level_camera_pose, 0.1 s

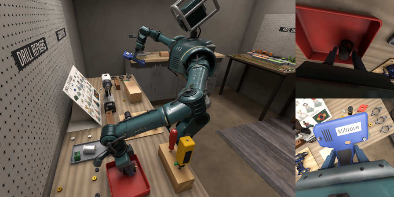R -102 292 1158, -41 91 -1, -2 0 100, 57. L -61 560 388, 28 96 10, -30 -1 95, 46. Base. Camera 592, 1 50 87, 100 -3 0
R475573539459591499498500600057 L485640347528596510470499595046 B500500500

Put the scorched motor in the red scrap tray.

R475573539459591499498500600047 L485634347528596510470499595060
